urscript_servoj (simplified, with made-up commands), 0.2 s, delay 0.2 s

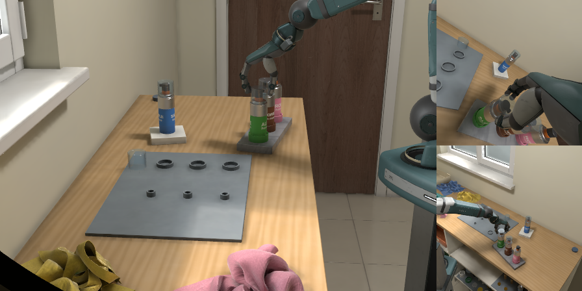R joints 57 -5 121 27 0, 323 -375 969, 0 0 -100, 55 -84 0, 48, tips 15 15 124, 24 78 125, 6 78 125. Torso joints 473. Base. Camera 1145 991 1411, -42 -83 -35, -89 46 -1
servoj([0.9926, -0.0843, 2.1051, 0.4750, -0.0014])
rq_move(127)
set_thumb([0.015, 0.015, 0.124])
set_index([0.024, 0.078, 0.125])
set_middle([0.006, 0.078, 0.125])
set_torso([0.473])
set_base([0.000, 0.000, 0.0000])

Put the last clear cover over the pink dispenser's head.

servoj([0.9912, -0.1004, 2.0642, 0.5319, -0.0002])
rq_move(104)
set_thumb([0.015, 0.010, 0.124])
set_index([0.024, 0.083, 0.125])
set_middle([0.006, 0.083, 0.125])
set_base([0.000, 0.000, -0.0003])
